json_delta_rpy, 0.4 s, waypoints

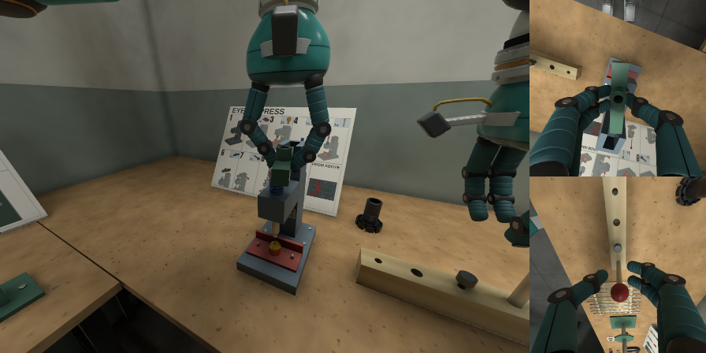R 408 -219 158, -5 -19 -98, 97 -25 0, 26, tips 0 -22 145, 12 21 147, -12 22 147. L 424 35 213, 1 -2 -100, -1 100 -2, 14, tips 0 16 145, 12 -15 146, -12 -15 146. Base. Head 11 23. Camera 194 18 281, 90 17 -39, 19 -98 0

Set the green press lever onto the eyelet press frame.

{"right": {"position": {"x": 0.0, "y": -0.2, "z": -0.3}, "thumb": {"thumb_x": 0.0, "thumb_y": -0.1, "thumb_z": 0.1}, "index": {"index_x": 0.0, "index_y": 0.0, "index_z": -0.2}}, "left": {"position": {"x": 6.3, "y": -0.8, "z": 0.0}, "rotation": {"roll": 0.4, "pitch": 0.1, "yaw": -3.6}, "grip": 0.01, "thumb": {"thumb_x": 0.0, "thumb_y": -21.6, "thumb_z": -10.8}, "index": {"index_x": 0.0, "index_y": 19.9, "index_z": -9.0}, "middle": {"middle_x": 0.0, "middle_y": 18.9, "middle_z": -8.0}}, "base": {"forward": 0.0, "left": -0.2, "turn_left": 0.0}}
